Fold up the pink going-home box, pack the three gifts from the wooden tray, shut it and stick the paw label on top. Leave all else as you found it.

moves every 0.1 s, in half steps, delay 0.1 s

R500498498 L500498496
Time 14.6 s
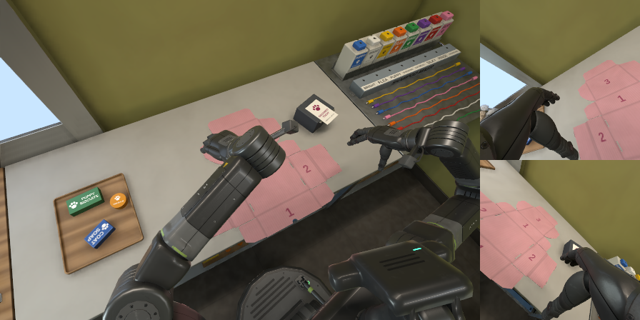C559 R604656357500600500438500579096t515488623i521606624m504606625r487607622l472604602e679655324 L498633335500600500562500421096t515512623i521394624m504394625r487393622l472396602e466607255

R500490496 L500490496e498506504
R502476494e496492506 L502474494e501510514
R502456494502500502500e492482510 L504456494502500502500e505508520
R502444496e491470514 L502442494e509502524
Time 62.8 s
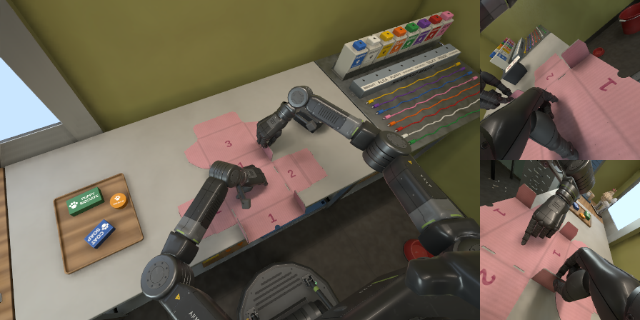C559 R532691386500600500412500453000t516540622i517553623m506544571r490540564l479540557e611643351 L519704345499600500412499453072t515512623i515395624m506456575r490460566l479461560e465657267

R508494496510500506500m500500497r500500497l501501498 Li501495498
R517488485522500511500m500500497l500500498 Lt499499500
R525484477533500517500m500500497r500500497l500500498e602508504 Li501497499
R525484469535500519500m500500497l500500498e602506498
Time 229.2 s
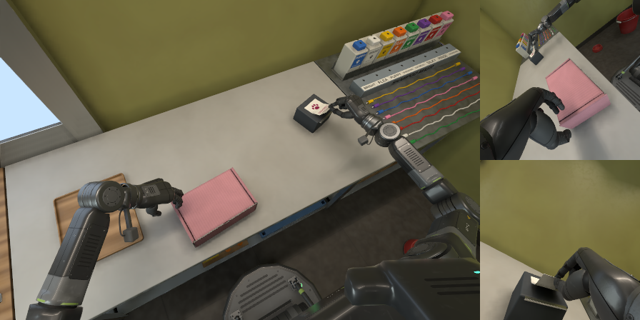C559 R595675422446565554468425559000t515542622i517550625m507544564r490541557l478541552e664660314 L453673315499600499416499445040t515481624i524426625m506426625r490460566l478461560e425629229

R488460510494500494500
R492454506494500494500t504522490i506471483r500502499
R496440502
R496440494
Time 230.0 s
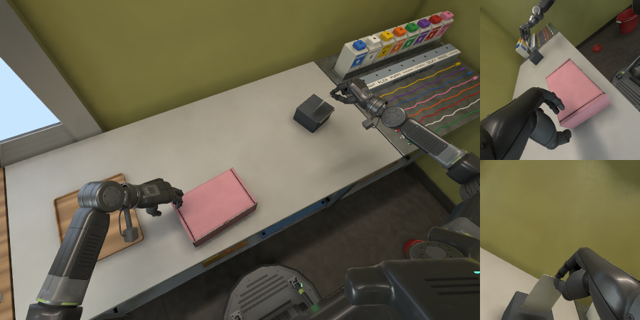C559 R590659423449569551465429562000t514542622i517550625m507545563r490543556l478541551e668636320 L453673315499600499416499445040t515481624i524426625m506426625r490460566l478461560e425629229

R460486459504504504500
R444490440506506504500
R431498425504506504500
R425502421506504504500
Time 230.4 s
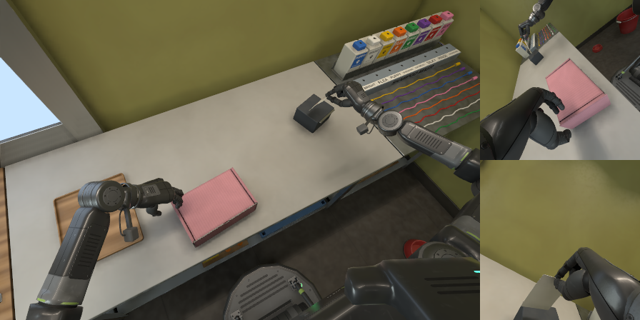C559 R583656415449566554469426560000t514542622i517550625m507545563r490543556l478541551e669628320 L453673315499600499416499445040t515481624i524426625m506426625r490460566l478461560e425629229

R423502421506504504500
R419502421506502506500
R419500421506504506500e477504529
R421500421508504506500e469508535
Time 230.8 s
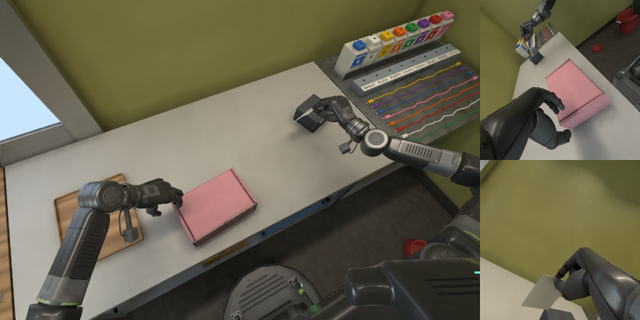C559 R568656400448563558473423558000t514542622i517550625m507545563r490543556l478541551e668629322 L453673315499600499416499445040t515481624i524426625m506426625r490460566l478461560e425629229

R423498421508504506500t505522490i506470483
R423502421506504506500
R423500421506504506500
R421500421508504506500
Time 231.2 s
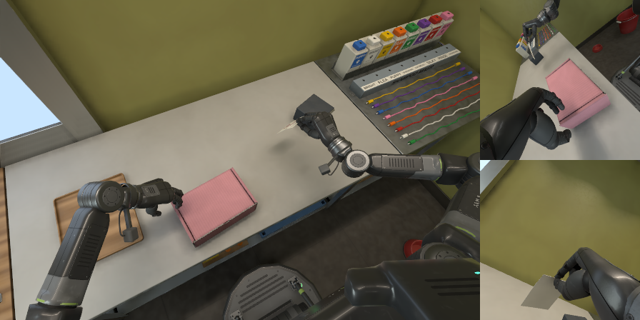C559 R553656385448558563477420555000t515542622i517550625m507545563r490543556l478541551e660632329 L453673315499600499416499445040t515481624i524426625m506426625r490460566l478461560e425628229

R421500421508504506500
R423500423508504506500
R423500423506504506500e394542550
R423500421506504506500e384544544
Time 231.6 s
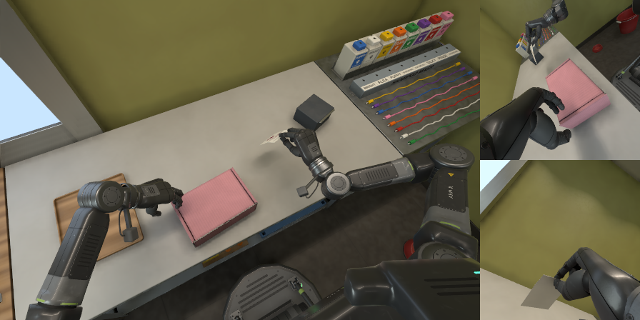C559 R538657370447552567482416551000t515541623i517550625m507545563r490543556l478541551e644639340 L453673315499600499416499445040t515481624i524426625m506426625r490460566l478461560e425628229

R423502421506504506500e375546535
R425500423508504506500
R425500423508504506500e374568503
R425500421508504506500e381592480
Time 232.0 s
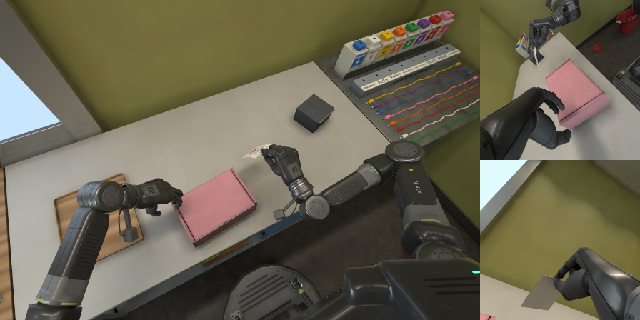C559 R523657355447547571487413548000t515541623i517550625m507545563r490543556l478541551e621648346 L453673315499600499416499445040t515481624i524426625m506426625r490460566l478461560e425628229

R425502421506504506500e388608458
R425500423508504506500e396610440
R423502423508504506500e399606424
R425500423508504506500e407596411
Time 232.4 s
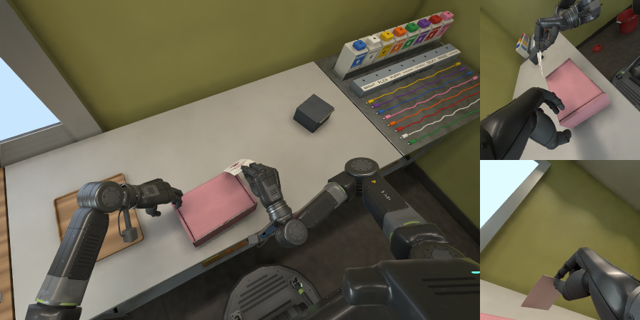C559 R507657340448542574491411544000t515541623i517550625m507545563r490543556l478541551e598667340 L453673315499600499416499445040t515481624i524426625m506426625r490460566l478461560e425629229

R425500423506504506500e407572413
R427500423508504508500e413556413
R448500444t506522490i506471482e439536434
R475500471
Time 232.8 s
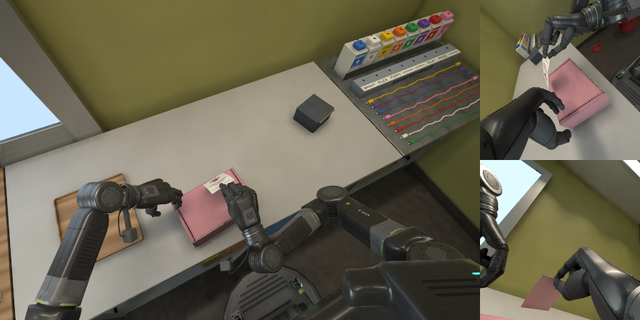C559 R491657323449535579497408539000t515541623i517550625m507545563r490543556l478541551e577685319 L453673315499600499416499445040t515481624i524426625m506426625r490460566l478461560e425628229

hold
hold
hold
hold
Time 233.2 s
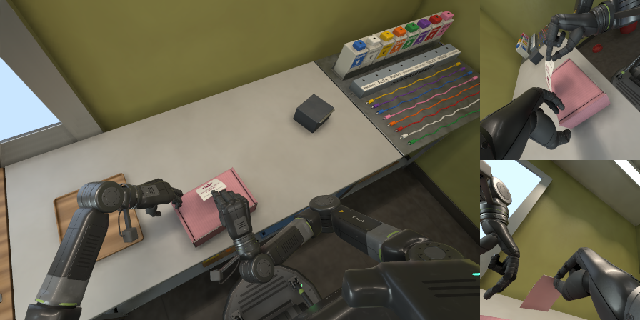C559 R489657321449535579497408539000t515541623i517549625m507545563r490543556l478541551e577685318 L453673315499600499416499445040t515481624i524426625m506426625r490460566l478461560e425628229

hold
R504498498 L504496498
R506498500
hold
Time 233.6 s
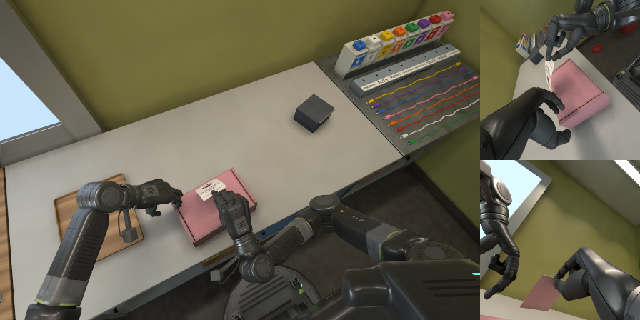C559 R489657321449535579497408539000t515541623i517549625m507545563r490543556l478541551e577685318 L453673315499600499416499445040t515481624i524426625m506426625r490460566l478461560e425628229

hold
hold
R504534496508500506500
R506568494514500509500
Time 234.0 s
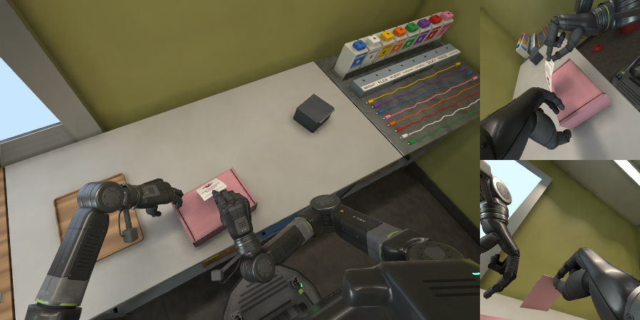C559 R489657321449535579497408539000t515541623i517549625m507545563r490543556l478541551e577685319 L453673315499600499416499445040t515481624i524426625m506426625r490460566l478461560e425628229

R510582492514500507500
R510564488e518516487
R511550486
R511538484e515520477 L508498504
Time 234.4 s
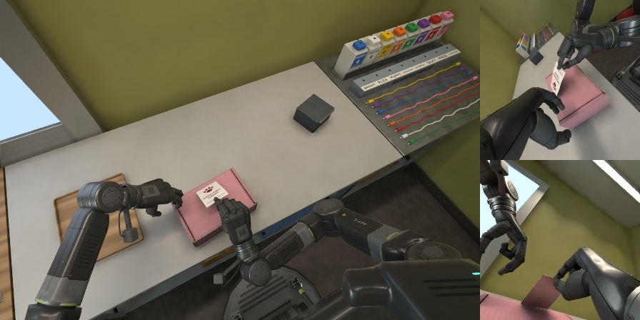C559 R490670320447526581501405531000t515541623i517549625m507545563r490543556l478541551e582689316 L453673315499600499416499445040t515481624i524426625m506426625r490460566l478461560e425628229

R511534486496500498500e521530467 L537502521
R511532486492500496500 L570508541
R512530488490500494500 L592510557e514498566
R510524492488500492500 L594510558
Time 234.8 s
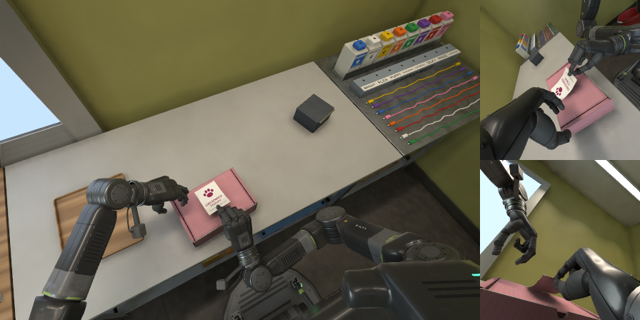C559 R492678317448529580500406534000t515541623i517549625m507545563r490543556l478541551e585694311 L459674319499600499416499445040t515481624i524426625m506426625r490460566l478461560e426629234

R506516494486500491500 L594510558
R502506496484500491500 L588514553
R502498498 L563524538
L537534521500498500500
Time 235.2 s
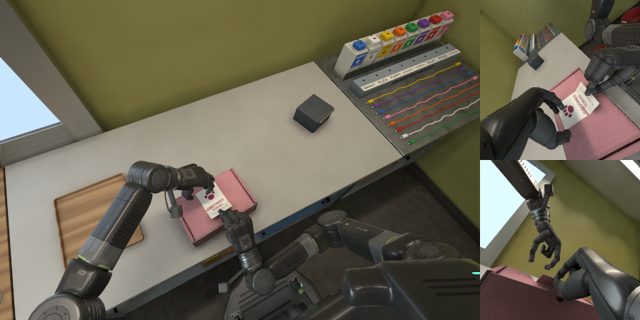C559 R493682316450539577495409542000t515541623i517549625m507545563r490543556l478541551e586695309 L477676331499600499416498445040t515481624i524426625m506426625r490460566l478461560e430629248

L514538507
L506532502
L502522498e500504500
L502512498
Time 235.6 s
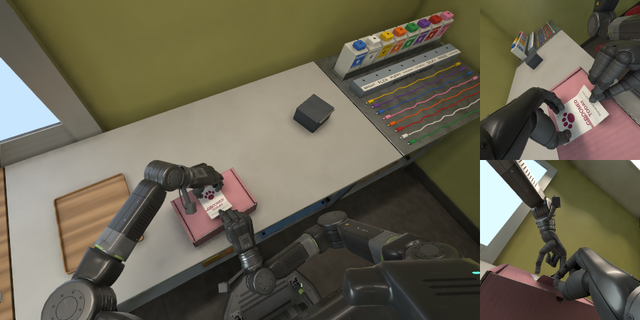C559 R493682316450541576494410544000t515541623i517549625m507545563r490543556l478541551e586695308 L481683334499600499417498445040t515481624i524426625m506426625r490460566l478461560e432633252

Rt507523490
L500506498m500498501
L500498498
R500498498 L500490496
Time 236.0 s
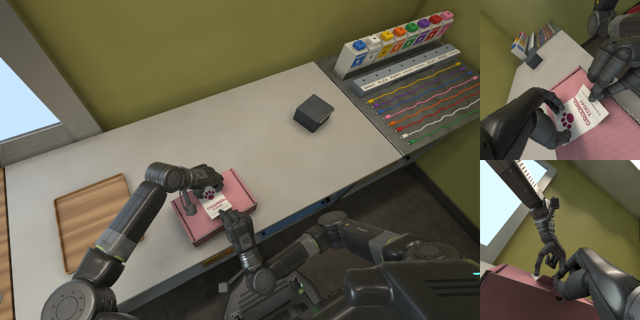C559 R493682316450541577494410544000t515540623i517549625m507545563r490543556l478541551e586695309 L481684334499600499417499445039t515481624i524426625m506427625r490460566l478461560e432632252

L504482494m500498501
L508478490
L517484475
L525496463m500501500
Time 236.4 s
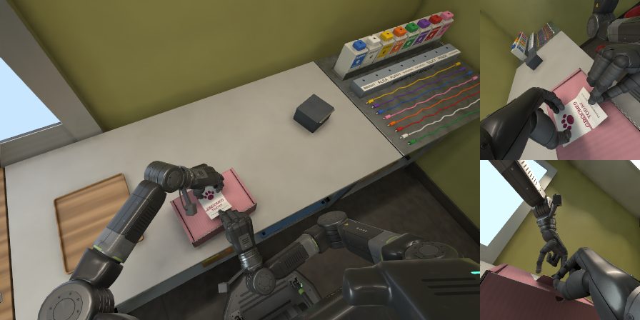C559 R493682316450541576494410544000t515540623i517549624m507545563r490543556l478541551e586695308 L482681332499600499417498445040t515481624i524426625m506425626r490460566l478461560e432631251

L523512469
L513522483
L504520498
L502512500
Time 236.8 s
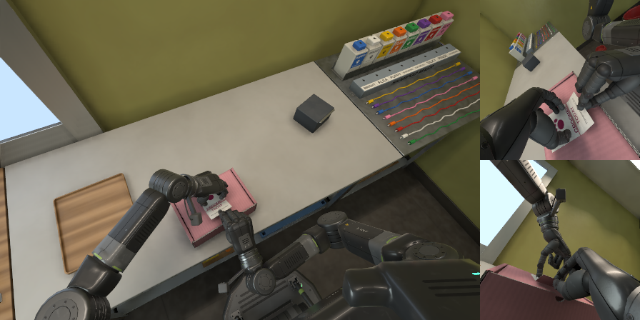C559 R493682315450541576494410544000t515540623i517549624m507545563r490543556l478541551e586695308 L485684328499600499417499445040t515481624i524426625m506426625r490460566l478461560e430632248

hold
Lm500498501
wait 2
Rt504512496i503485493
Rt500501500i500499500 Lm500498501
Rt500499500i500501500 Lm500497501
Rt500498500i500501500
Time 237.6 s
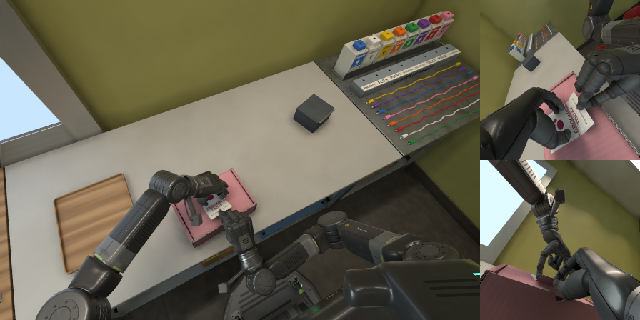C559 R493682315450541576494410544000t515539624i517550625m507545563r490543556l478541551e586695308 L485684328499600500417499445039t515480624i524426625m506427625r490460566l478461560e430632248

Rt500498500i500502500
Rt501497500i500502500
Rt501492500i499509500m500499504r500498504l500500502
Rt501490500i499510500r500499504l500499503 Lm500497502
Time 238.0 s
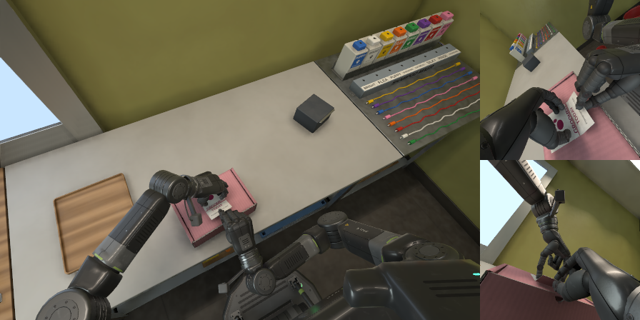C559 R493682315450541576494410544000t515537623i517552625m507545563r490543556l478541551e586695308 L485684328499600500417499445039t515480624i524426625m506427625r490460566l478461560e430632248

Rt501490501m500499508r500498507l501498506
Rt501492501m500500505l500499504 Lm499496502
R502500500t500492502m500501504r500500503l500500503
R500498500i499501500m500500502r500500502l500500502
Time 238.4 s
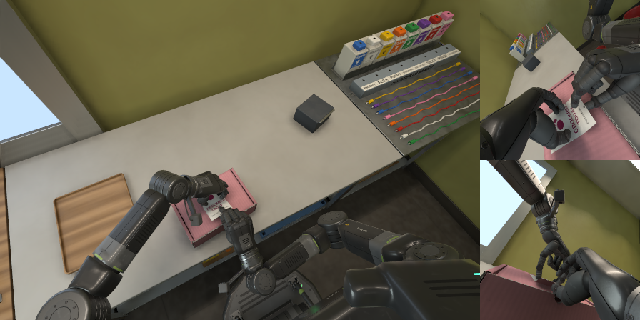C559 R493682316450540576494410544007t515531623i516562625m507543570r490541563l478540556e586695309 L485684328499600500417499445039t515480624i524426625m506427625r490460566l478461560e430632248

R500494502t500492501m500500502r500500502
R500492502t501493501 Lm500495502
R502492500m500500502r500500502l501500501
R504494496t502497501
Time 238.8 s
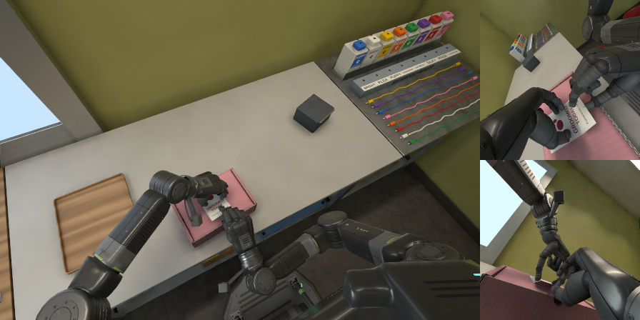C559 R493681316450541576494410544012t514526624i515563625m507544573r490541565l478540558e586695309 L485684328499600500417499445039t515480624i524426625m506427625r490460566l478461560e430632248

R508494490t502499500 Lm501495502
R511496484t502500500l500499501
R515494475t501502500 Lm500494502
R519494469t501503500
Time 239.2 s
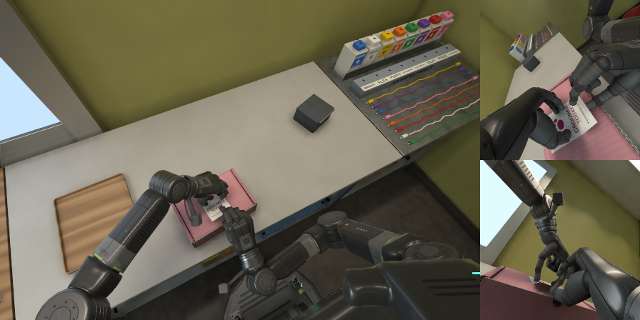C559 R494680315450541577494410544014t515524625i515563625m507544574r490541566l479539559e586696308 L485684328499600500417499445039t515480624i524426625m507426625r490460566l478461560e430632248

R521492467t501504499
R521490467t500504499e513514471
R519478473t499504499e511516470
R517460479t499503500
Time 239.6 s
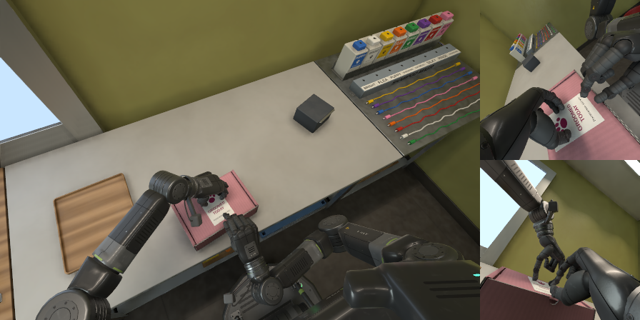C559 R497679309450541576494410544011t516528624i515563625m507544574r490541566l479539560e588698305 L485684327499600500417499445040t515480624i524426625m506425625r490460566l478461560e430632248

R513458485
R508474494 Lm500496503
hold
hold
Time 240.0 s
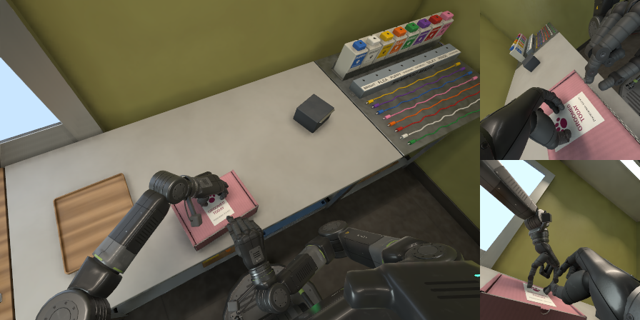C559 R500673305450541576494410544008t515531624i515563625m507544574r490541566l479539560e587699302 L485684327499600500417499445040t515480624i524426625m506425625r490460566l478461560e430632248

R500498502 Lm499495502
R504496504t500496500i500504500
R524486509504500502500t500491500i500509500 L496500498
R547476518508500506500t500486500i500514500 L496492496
R561468526512498508500t500483500i500517500e552488540 L498484496
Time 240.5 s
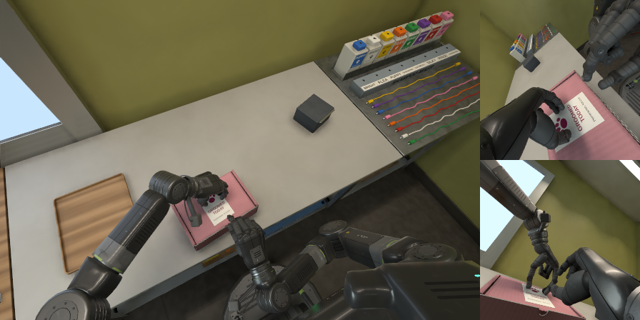C559 R501672306450540577494410543013t515527624i515566625m507544574r490541566l479539560e589699302 L485684327499600500417499445040t515480624i524426625m506425626r490460566l478461560e430632248

R561466530512498510500t500482500i500518500e554484546 L508480492m500499500
R557466534512500508500t500482500i500518500e552480544 L519486473m501503498
R550466540508500506500t500483500i500517500e550478540 L528498459m501504498
R540464551t500483499i500516499e546474542 L523512465
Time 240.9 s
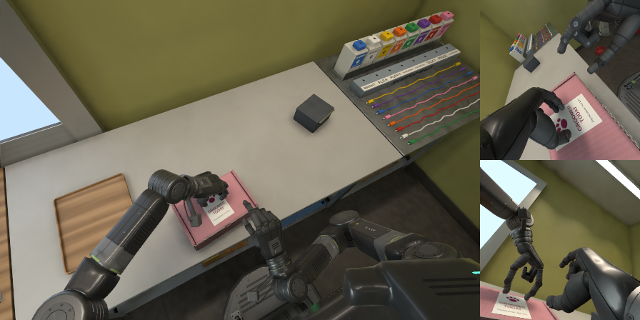C559 R512666312447531579499407536046t515506625i515589625m507544574r490541566l479539560e599696311 L486681325499600499417498445041t515481624i524426625m506422627r490460566l478461560e429631246

R530466559498500500500t500488498i500511498 L511522486
R524468565 L502522498m500501500
R520468565496500498500 L500512502
R520468565496500498500
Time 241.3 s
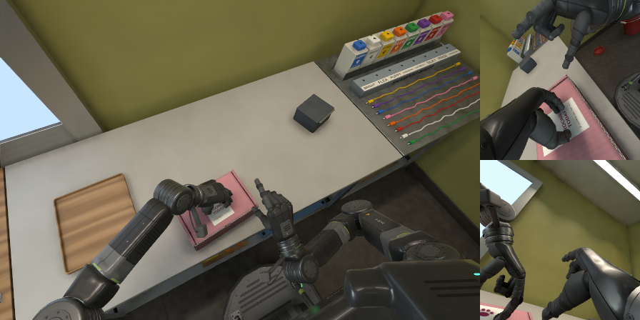C559 R518659323447530579499406535071t515489623i515605624m507544574r490541566l479539560e607691319 L489684321499600499417499445040t515481624i524426625m507426625r490460566l478461560e429632244

R518468565496500496500
R518468565 L498498500
R516470561498502498500e531460535 L500490498m499499501
R512480542e519472523 L502482496
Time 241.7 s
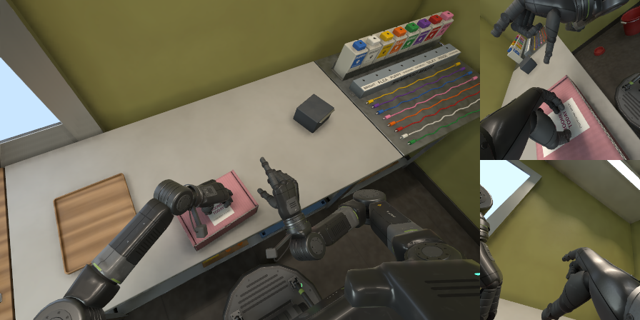C559 R522653335447533578497407538072t515488623i515606623m507544574r490541566l479539560e614684326 L489684321499600499417499445040t515481624i524426625m507426625r490460566l478461560e429632244

R507490516498500500500 L508478490
L517486471e496486488
L526498459
L523512465
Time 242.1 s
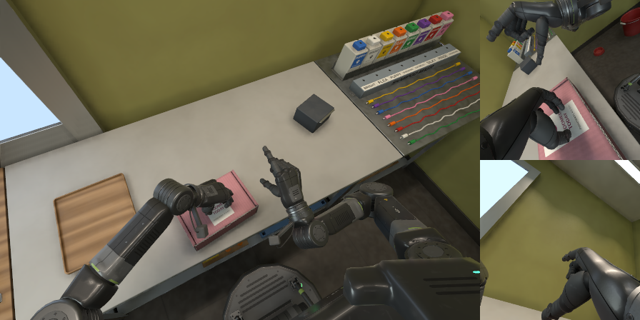C559 R523651341448535578497408539072t515488623i515606623m507544574r490541566l479539560e617680329 L490681319499600499417498445040t515481624i524426625m506425626r490460566l478461560e428630243

L511522484
L504520498
R500498500 L502512500
Lm501500500
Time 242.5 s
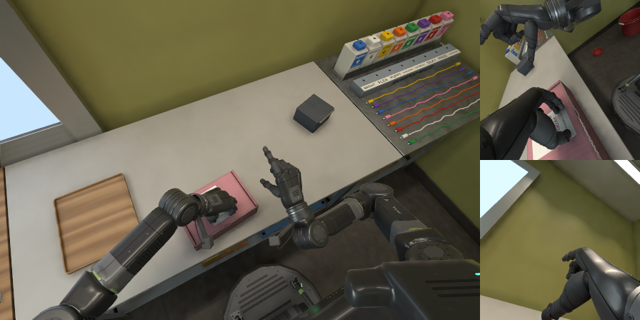C559 R523651341448535578497408539072t515488623i515606623m507544574r490541566l479539560e617680329 L493684315499600499417499445039t515481624i524426625m506426625r490460566l478461560e428631241

hold
L500498498m501499501
L500486498
L500460498
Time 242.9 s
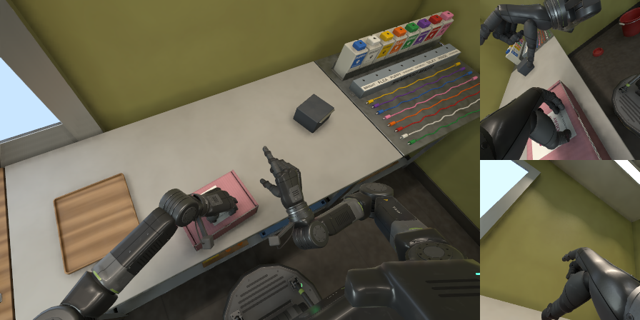C559 R523651341448535578497408539072t515488623i515606623m507544574r490541566l479539560e617680329 L493684315499600499417499445039t515481624i524426625m507427625r490460566l478461560e428631241

L494436496
L473430485
L451440470m499500500
L428454457e483480429
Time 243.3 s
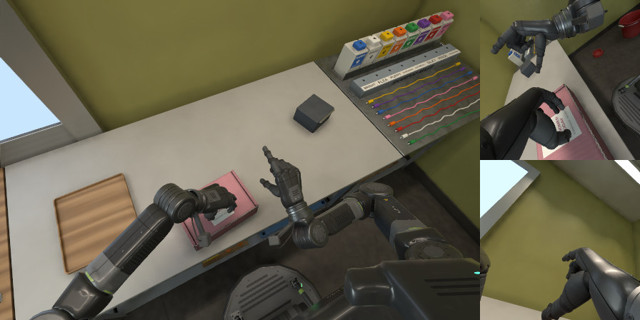C559 R523651341448535578497408539072t515488623i515606623m507544574r490541566l479539560e617680329 L491675314499600499417498445040t515481624i524426625m507426626r490460566l478461560e427627239

L418464451
L412468449
L414470449
L414470449
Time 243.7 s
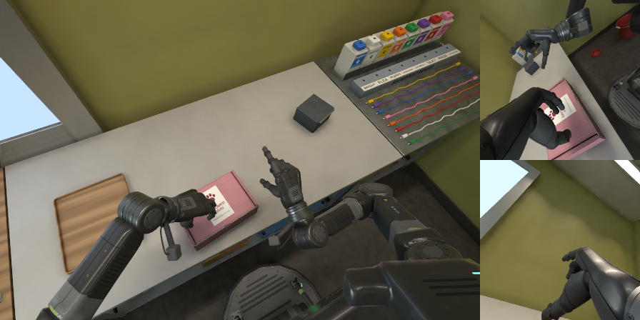C559 R523651341448535578497408539072t515488623i515606623m507544574r490541566l479539560e617681329 L476667305499600499417499445040t515481624i524426625m506426626r490460566l478461560e424625224

L414470449
L414470449
L420470453e504490444
Re500498500 L449480470
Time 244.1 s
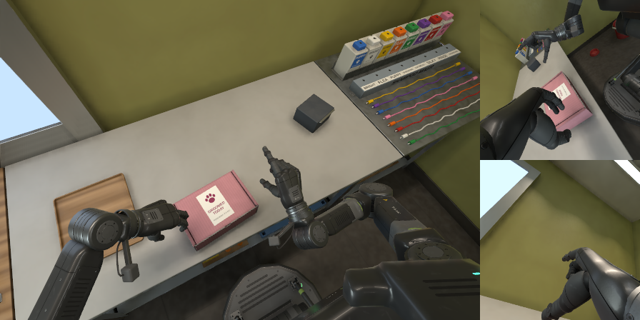C559 R523651341448535578497408539072t515488623i515606623m507544574r490541566l479539560e617681329 L458662295499600499417499445040t515481624i524426625m506426626r490460566l478461560e424625210

hold
L500496500
hold
hold
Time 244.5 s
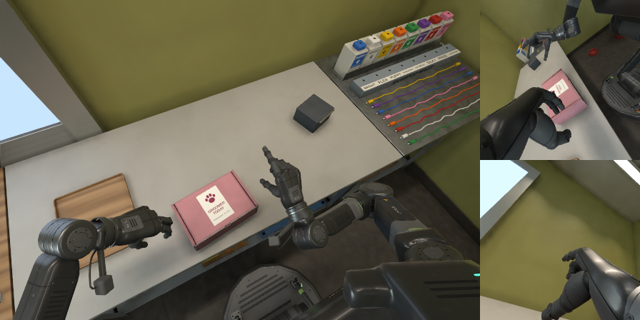C559 R523651341448534578497408539072t515488623i515606623m507544574r490541566l479539560e617680329 L452659291499600499417499445040t515481624i524426625m506426626r490460566l478461560e425623205

L502498500
hold
L504498502
hold
hold
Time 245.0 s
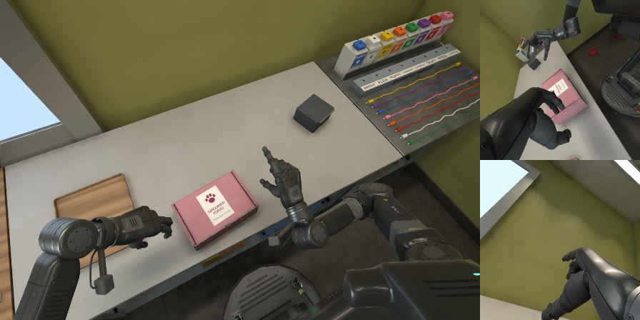C559 R523651341448535578497408539072t515488623i515606623m507544574r490541566l479539560e617680329 L452659291499600499417498445040t515481624i524426625m506426626r490460566l478461560e425623205

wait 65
Lt500506500i500494500m500494500
Lt500512500i500489500m500489500
Lt500516500i500484500m500484500
Lt500518500i500483500m500483500
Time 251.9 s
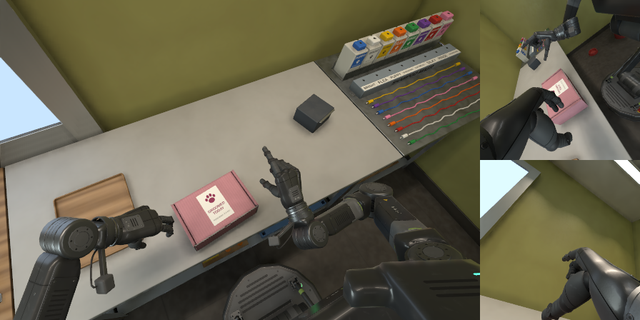C559 R523651341448535578497408539072t515488623i515606623m507544574r490541566l479539560e617680329 L452659291499600499417498445056t515488625i524418625m506418626r490460566l478461560e425623206

Lt500515500i500483499m500483499
Lt500515498i500489499m500485499
hold
Li500497500
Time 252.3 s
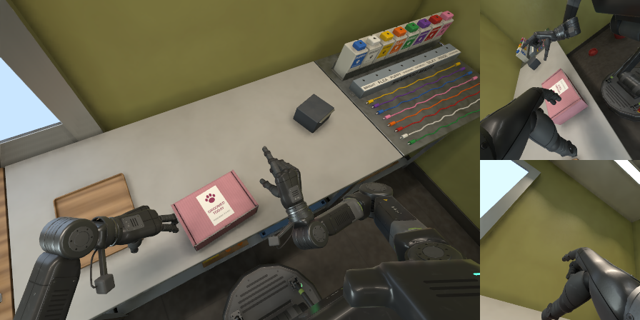C559 R523651341448535578497408539072t515488623i515606623m507544574r490541566l479539560e617680329 L452659291499600499417498445096t515508624i524398625m506396625r490460566l478461560e425623206

hold
Lt500501500i500497499
hold
hold
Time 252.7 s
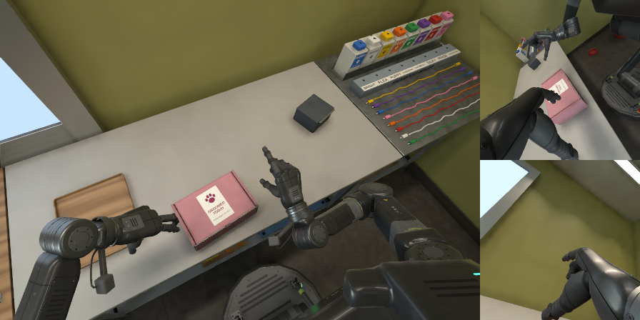C559 R523651341448535578497408539072t515488623i515606623m507544574r490541566l479539560e617680329 L452659291499600499417498445096t515512623i524395624m506394625r490460566l478461560e425623206

Li500499500
hold
hold
hold
hold
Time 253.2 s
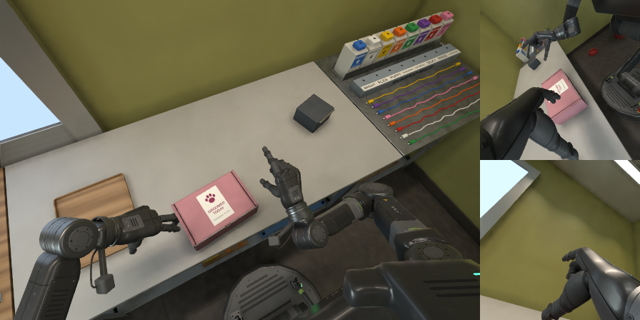C559 R523651341448535578497408539072t515488623i515606623m507544574r490541566l479539560e617680329 L452659291499600499417498445096t515512623i524394624m506394625r490460566l478461560e425623206

hold
hold
hold
hold
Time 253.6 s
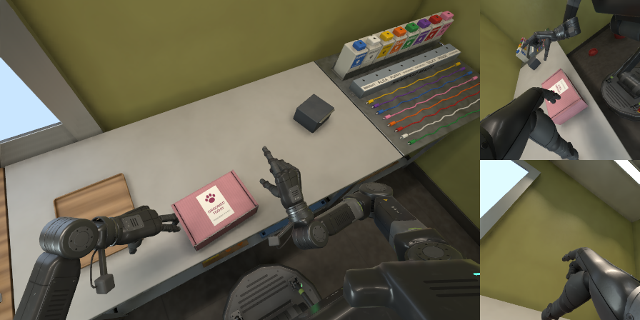C559 R523651341448535578497408539072t515488623i515606623m507544574r490541566l479539560e617680329 L452659291499600499417498445096t515512623i524394624m506394625r490460566l478461560e425623206

hold
hold
